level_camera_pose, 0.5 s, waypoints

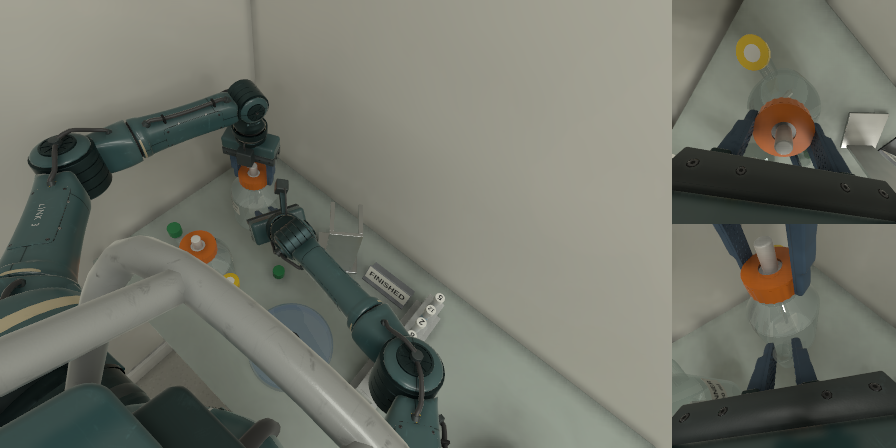R -72 729 494, -35 65 68, 89 0 45, 21. L -104 687 571, 0 100 1, 97 0 -23, 66. Base. Camera 846, 10 83 55, 99 -12 0
R482682373465565568589500545021 L474672393500600501597500477066 B500500500

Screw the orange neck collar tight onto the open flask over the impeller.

R483682374466565568590501544043 L473672392501600500597499474088
